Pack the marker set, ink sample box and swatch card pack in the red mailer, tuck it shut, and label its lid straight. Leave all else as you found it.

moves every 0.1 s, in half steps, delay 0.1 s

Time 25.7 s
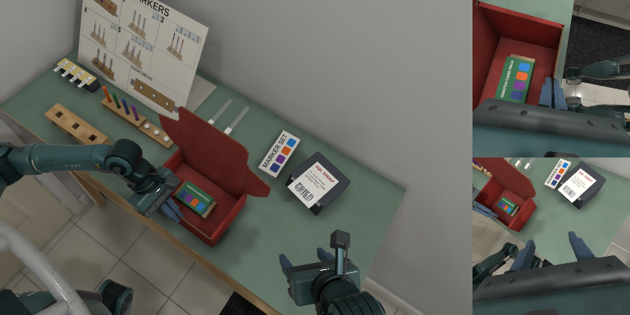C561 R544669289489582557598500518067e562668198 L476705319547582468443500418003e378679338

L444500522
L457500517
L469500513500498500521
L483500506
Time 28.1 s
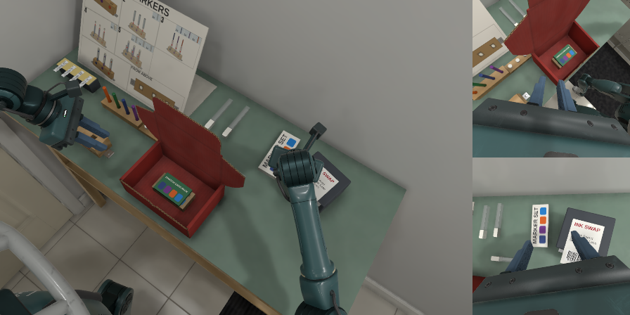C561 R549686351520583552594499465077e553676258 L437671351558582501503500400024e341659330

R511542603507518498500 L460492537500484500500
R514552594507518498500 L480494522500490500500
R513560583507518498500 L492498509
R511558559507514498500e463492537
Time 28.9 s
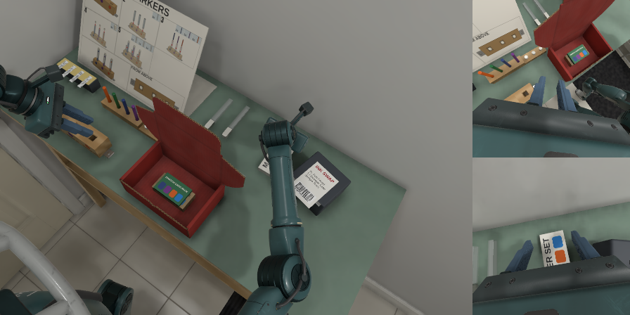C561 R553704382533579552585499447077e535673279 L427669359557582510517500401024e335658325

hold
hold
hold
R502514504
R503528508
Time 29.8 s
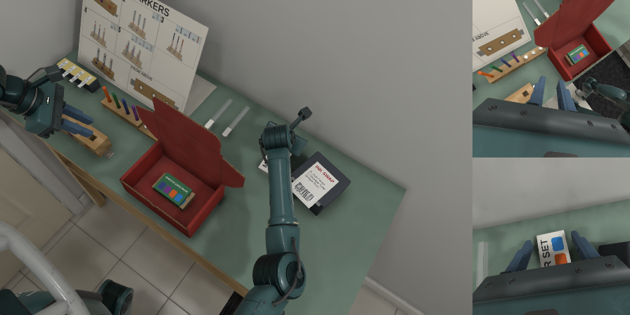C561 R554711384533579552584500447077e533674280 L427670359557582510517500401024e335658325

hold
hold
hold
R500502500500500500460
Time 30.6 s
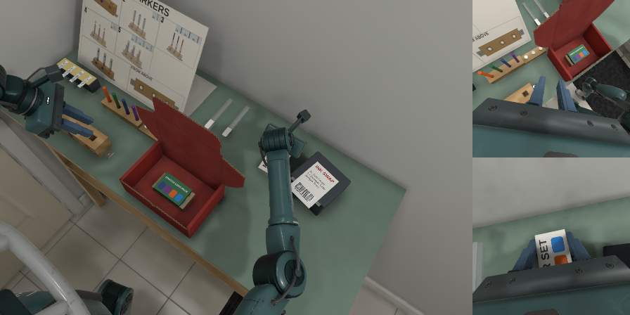C561 R554714384533579552585500447057e533673280 L427670359557582510517500401024e335658325

R500500500500500500490
R499490499500500500490
R499472499500500500490
R497444494500498500500
R495420487500494500500
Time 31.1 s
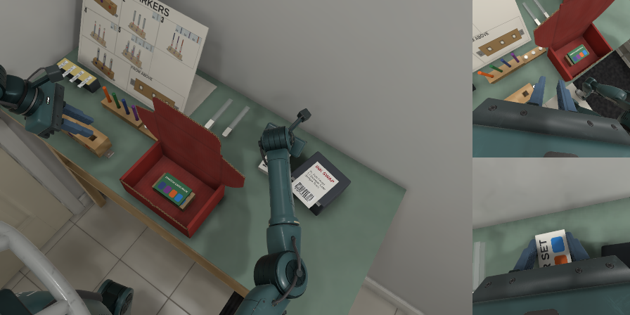C561 R553713384533579552584500446056e534673280 L427670359557582510517500401024e335658325

R491406478499492501500
R485404467499488501500
R477404457499484501500
R471410449499482501500
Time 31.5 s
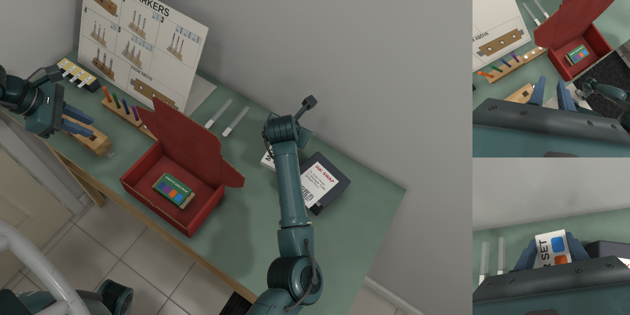C561 R551693379530579554588500452056e541667276 L427670359557582510517500401024e335658325

R465414443499478501500
R461422436497476500500
R455428431497472500500
R448434427497470503500
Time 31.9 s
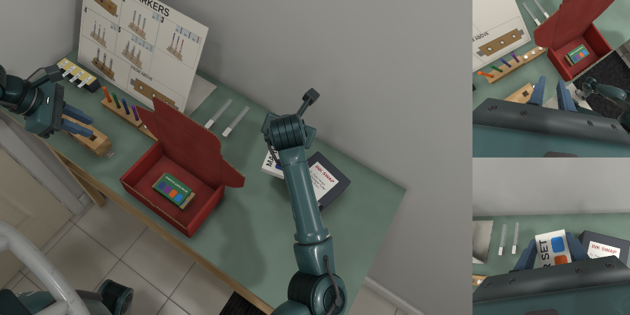C561 R544674367521579557594500466056e549663269 L427670359557582510517500401024e335658325

R442442427497468503500
R435450426499464501500
R429460426499462501500e513500480
R424468429497462503500
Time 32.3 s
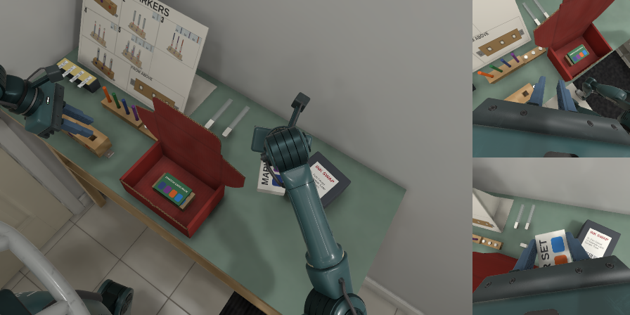C561 R532662351507580560599500489056e555660262 L427670359557582510517500401024e335658325

R420480437497462503500
R417488442499460501500
R414498448499460501500
R413508458499460501500
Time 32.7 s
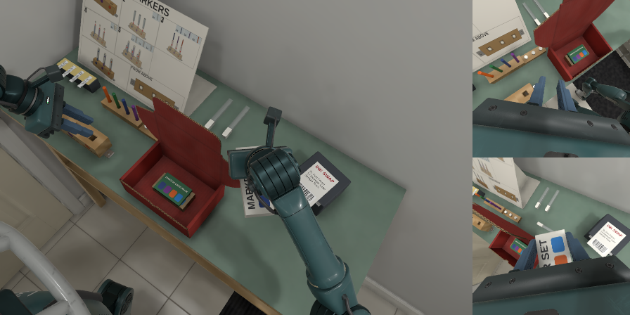C561 R516657337490580559599500517056e557661259 L427670359557582510517500401024e335658325

R410516471499462501500
R406526478499462501500
R405534491499462501500
R404544504501462501500
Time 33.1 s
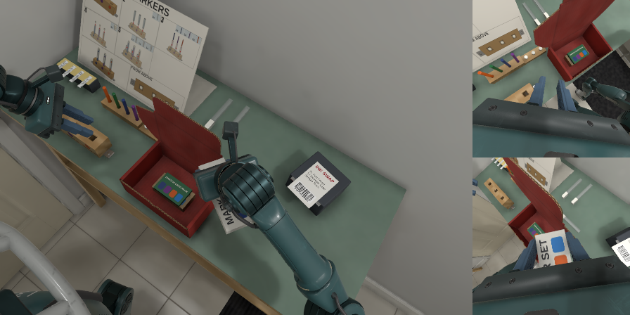C561 R497660330474580553590501544056e554664262 L427670359557582510517500401024e335658325

R407552518501464501500
R413558529501466501500
R419562540501470501500
R427564550501472501500
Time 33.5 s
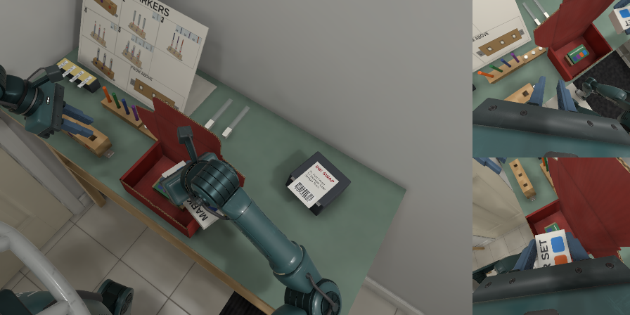C561 R477671333460580544575501566056e547671270 L427670359557582510517500401024e335658325

R436562555501476501500
R444562560504480501500
R458556554504486501500
R473544541503492500500
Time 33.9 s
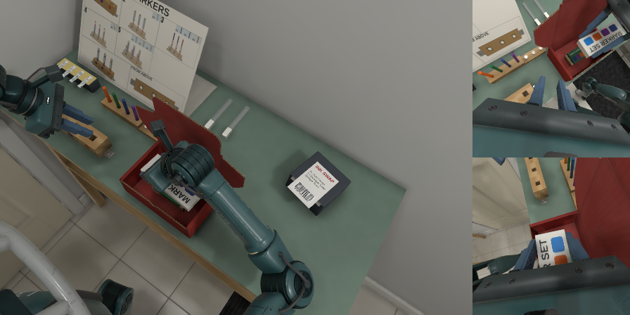C561 R462684344451579537561501579056e536677277 L427670359557582510517500401024e335658325

R487526523500496500500
R496510510500498500500
R500502503
hold
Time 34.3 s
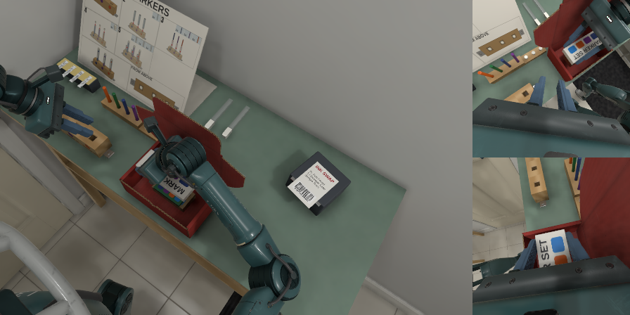C561 R458690350450579535557500582056e532679279 L427670359557582510517500401024e335658325

hold
R500514500
R499530499
R500546497500498500500
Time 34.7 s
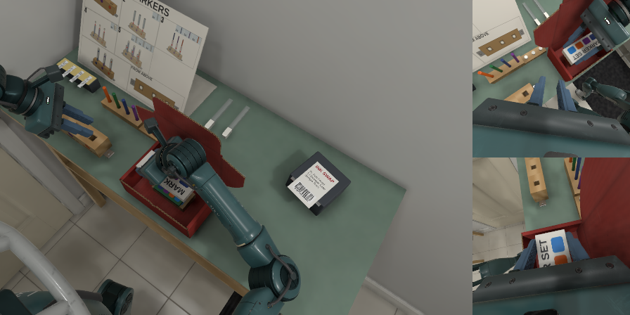C561 R458693350450579535557500582056e532679279 L427670359557582510517500401024e335658325

R500552497
R500546500
R500534500
R500520500
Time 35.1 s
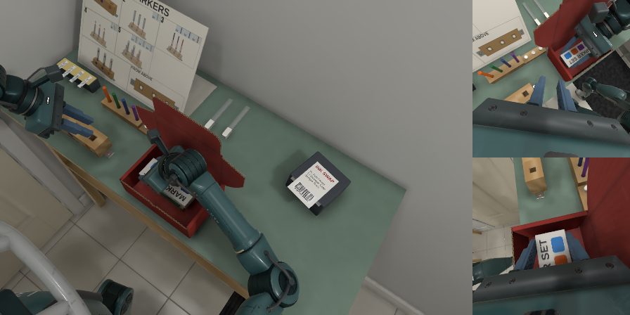C561 R458702350449579535557500582056e532684276 L427670359557582510517500401024e335658325

R500514500500500500516
hold
hold
R500500500
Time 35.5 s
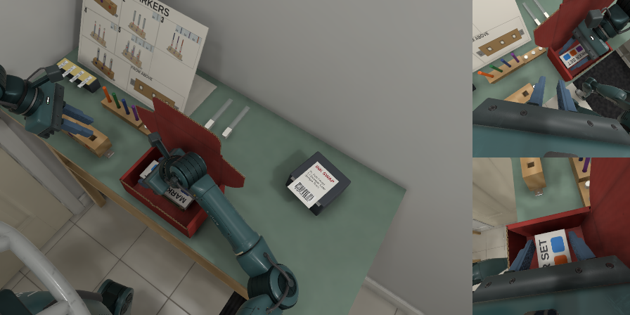C561 R458705350449579535557500582071e532686275 L427670359557582510517500401024e335658325

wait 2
R500488500
R501472499
R503450497e500484508
R507438490
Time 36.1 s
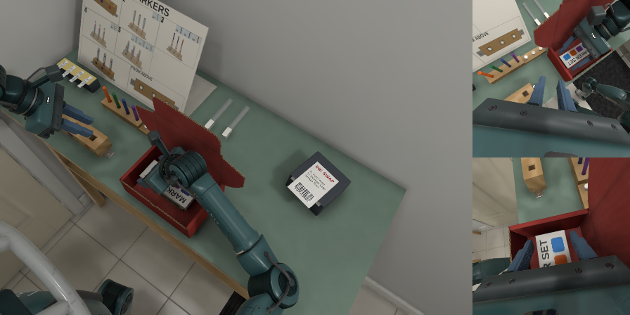C561 R458702350449579535557500582072e532684276 L427670359557582510517500401024e335658325

R513436480
R520446470
R520460470
R515472478
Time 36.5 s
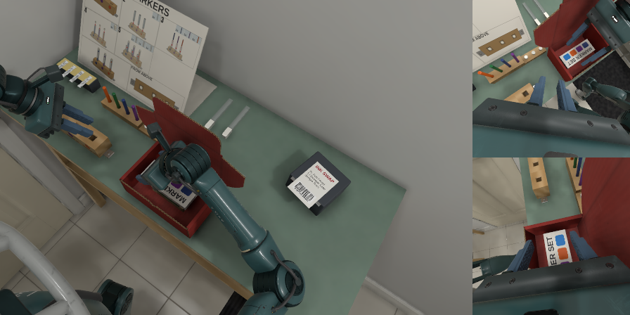C561 R461690345449579535557500582072e535680276 L427670359557582510517500401024e335658325

R507488490
hold
R500500500
hold
B499500499
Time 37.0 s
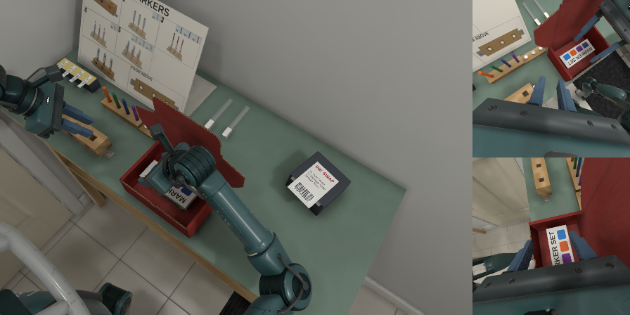C561 R463686342449579535557500582072e537678275 L427670359557582510517500401024e335658325

B491503492
B477508479
B463513465
B454517457
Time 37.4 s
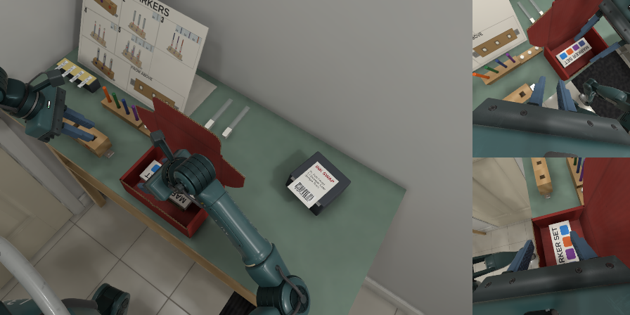C561 R463686337451579537560500580072e535678269 L428670355557582507513500401024e335658325

B451518455
B455516459
B466512469
B482507483
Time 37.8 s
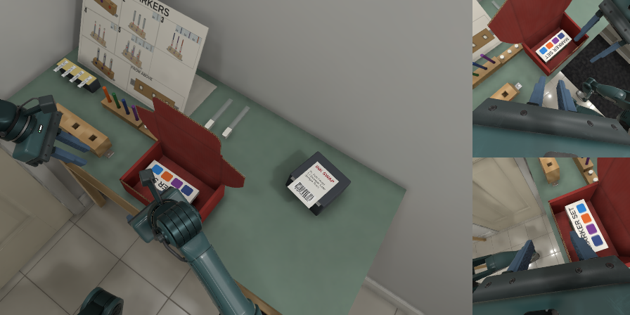C561 R461686317456579543570500572072e524678241 L428669339558582500500500400024e333658322

hold
hold
hold
hold
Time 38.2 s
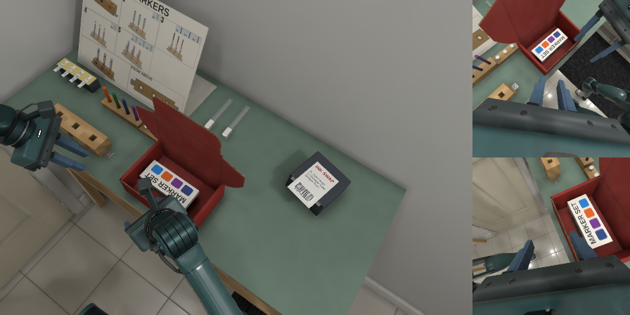C561 R461686315457579543571500571072e521678235 L429670337557582499499500400024e332658321

hold
hold
R518496501499498499497 L505498513500504503500
R541490503497498497490 L510494531500510506503
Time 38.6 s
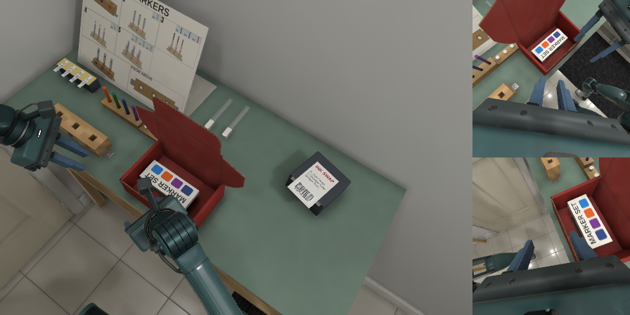C561 R461686315456579543571500571072e521678235 L429670338557582499498500400024e332658321

R570484504494494497500 L519492553499518507500
R589480504493490496491 L523492570496524510500
R603478503490488493500 L523494581496526513500
R608478501488488492491 L523498587498528514500
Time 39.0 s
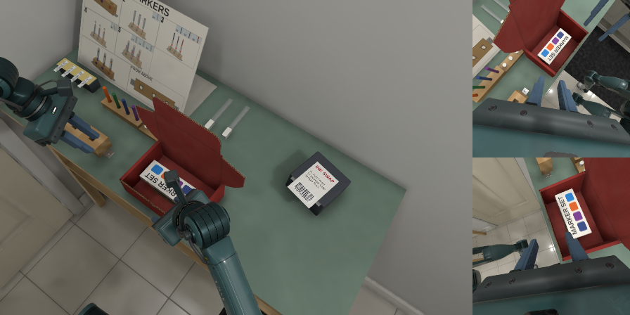C561 R477682315457582537567501575054e524674233 L432668350551585489484497401027e343658326

R606478500490488493500 L523504590502526513500
R610478501490490493489 L525510591506526511503
R609478506493492493500 L530514585510526510500
R605478513495492490494 L537516578514528508500
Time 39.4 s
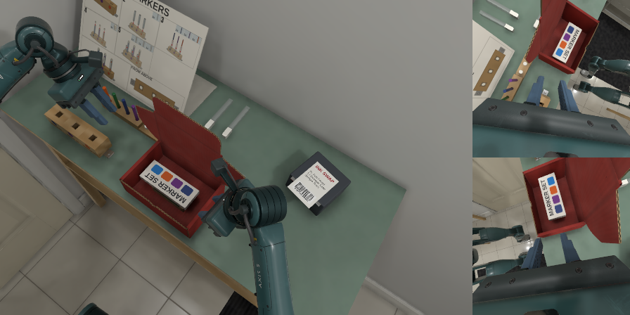C561 R500677316458587527560504580035e527665233 L437669369541589480464496407030e364653332

R596480532500494489500 L538516559514528508500
R583480549502498491500 L533514541510526510500
R552486553503500494500 L524510525507520507500
R524492547503500494500 L513504512506514505500
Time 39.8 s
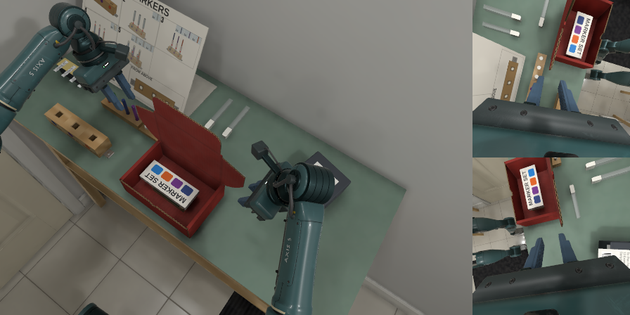C561 R517673322461589525557502582030e524653240 L444672379533592479448499414030e387643330

R507498528 L505500507504508504500
hold
hold
hold
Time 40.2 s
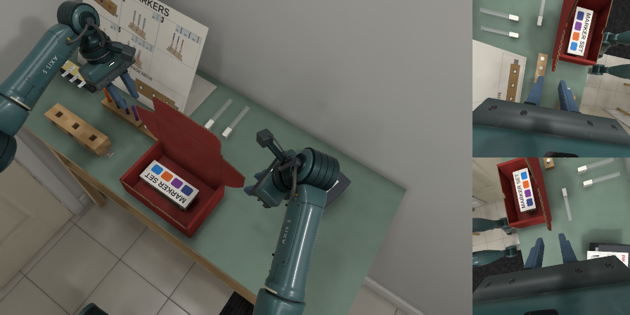C561 R521672328463589526557500582030e518647246 L446672380529593479442500418030e398637326

hold
hold
R492508506499500501493 L510510493500498500494
R482518513499500501492 L519518485500498500492
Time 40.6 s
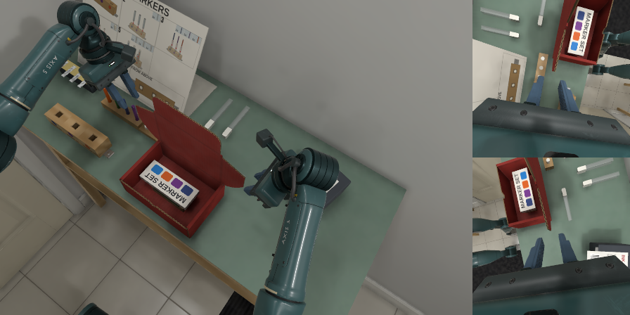C561 R521672328463589526557500582030e518647246 L446672380529593480442500418030e398637326

R475524518 L522526482497500500500
R477522516 L523524481
R483518512 L521518484
R488512508 L511512491
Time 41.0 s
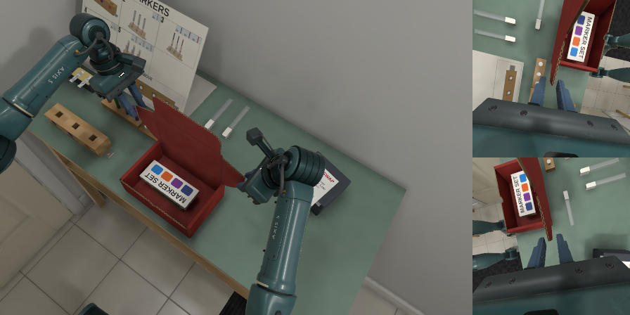C561 R516677331462589525557501582022e516649248 L451677376529593479443499418022e394643328

R493506505 L507506495
hold
hold
R500500500500500500478 L500500500500500500478
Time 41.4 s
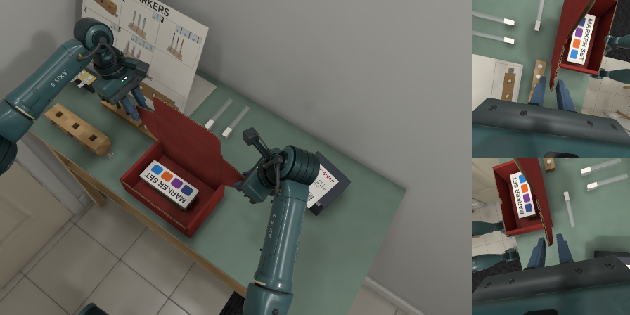C561 R515678332462589525557501582022e515650249 L452679376529593479443499418022e393645328

hold
hold
hold
hold
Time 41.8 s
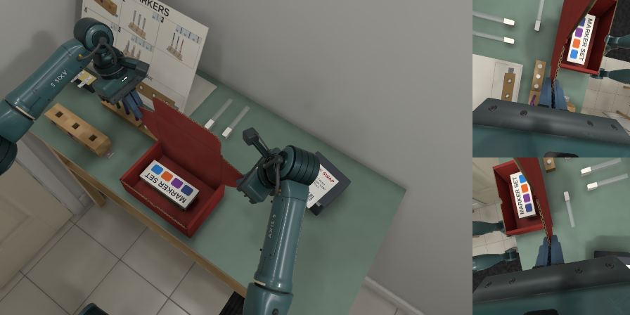C561 R515678332462589525557501582003e515650249 L452679376529593479443499418002e393645328

R499500499500506500500 L499500499500494500500
R497500494500514500500 L497500494500486500500
R493500490500522500500 L495500490501478499500
R488500489500530500500 L492500488501470499500
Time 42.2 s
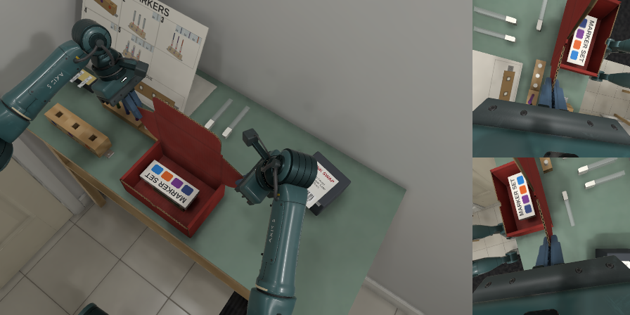C561 R514678332464589527561500579002e517651247 L452679375530593480447499415002e390646329

R487500488499534501500 L492500485500466500500
R484500488499536501500 L494500483500464500500
R484500488499536501500e516526477 L497500483499462499500
R483500489499536501500 L498500482499462499500
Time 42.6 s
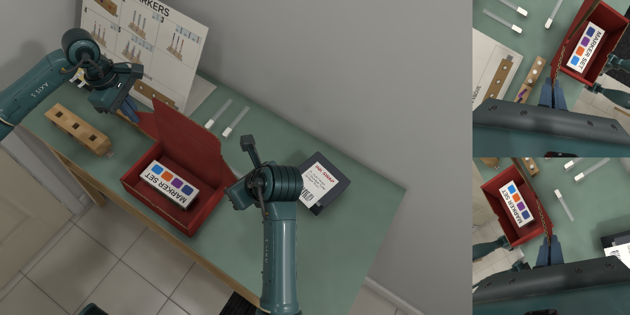C561 R512678329473589537581500559002e524657240 L450679372534593490472500404002e379652331

R483500492499536501500 L498500482499464499500
R481500494499538501500 L501500482499464499500
R481500494499538501500 L501500482499464499500
R480500495499536501500 L504500481500462500500
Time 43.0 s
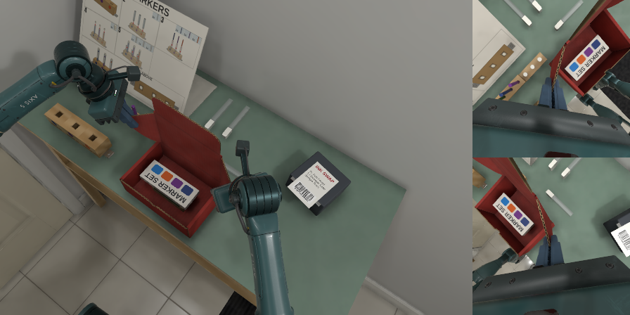C561 R509678327483589542592500538002e526661236 L449679369535594498496500400002e372654332

R480500498499536501500 L504500481500464500500
R480500498499536501500 L505500483499464499500
R479500499499536501500 L506500481499464499500
R480500501499536501500 L508498483500464500500
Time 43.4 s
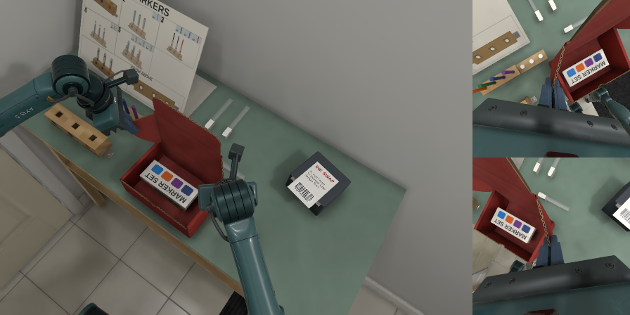C561 R505678326497589545600500508002e526661236 L450679364534594509527499404002e368656332

R480500504499536501500 L508498483501464499500
R480500504499536501500 L509500484501464499500
R480500504499536501500 L511500485501464499500
R480500506499536501500 L514498485500464500500
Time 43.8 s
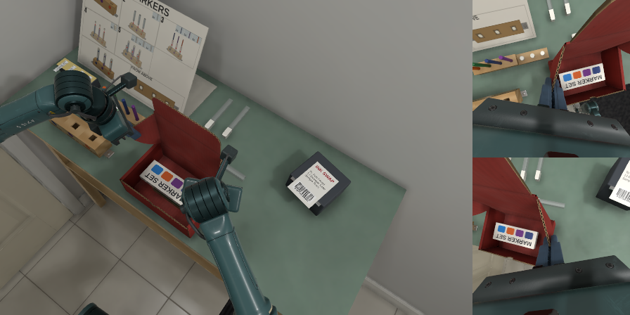C561 R501678326509589545598500480002e524661239 L451679361530594519553500415002e368656332

R482500508499536501500 L514498485500464500500
R482500508500536500500 L512500487501464499500
R480502506501536499500 L512502487503466497500
R480504506506532497500 L511502485505468494500
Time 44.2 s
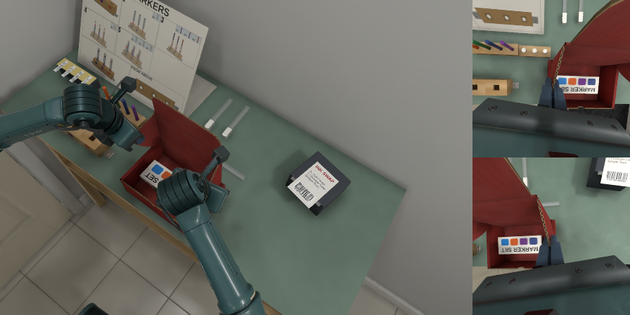C561 R497678327521589541589500454002e520659244 L454679358524593527574500433002e372655332

R480510498514524491500 L504508481514476488500
R483516489522514485500 L498514479522486482500
R484522485528506482500e520512478 L492520479527494479500
R487524485529500480500e523506475 L491522481529500478500
